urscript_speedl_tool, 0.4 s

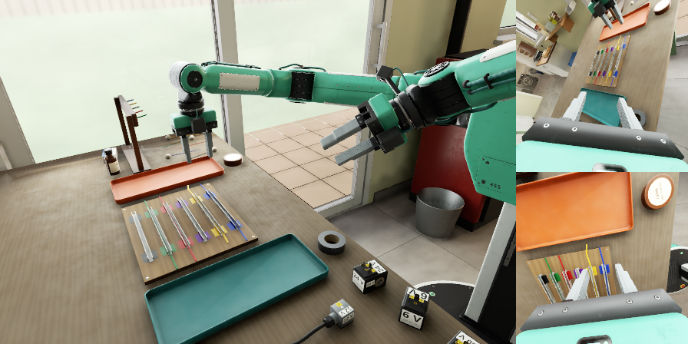R -179 362 807, 1 100 0, 88 -1 48, 50. L 134 258 566, -84 54 11, 52 72 46, 60. Camera 476, -2 46 89, 100 5 0

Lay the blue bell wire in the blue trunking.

halt
